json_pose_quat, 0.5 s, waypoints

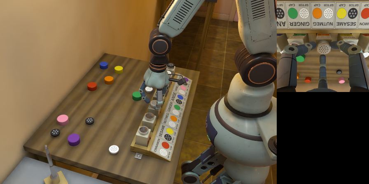R 301 -4 944, 0 1 -100, 71 71 0, 38, tips 0 -27 146, 25 15 146, -22 12 146. Base. Camera 351 750 1570, 1 -79 -61, -100 -5 4
{"arm": {"position": [0.301, -0.004, 0.944], "rotation": [0.002, -0.383, -0.924, -0.002], "gripper": 0.038, "thumb": [0.000, -0.027, 0.146], "index": [0.025, 0.015, 0.146], "middle": [-0.022, 0.012, 0.146]}, "base": [0.000, 0.000, 0.000]}

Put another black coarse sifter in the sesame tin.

{"arm": {"position": [0.359, 0.005, 0.967], "gripper": 0.054, "thumb": [0.000, -0.035, 0.147], "index": [0.030, 0.017, 0.147], "middle": [-0.031, 0.017, 0.147]}}
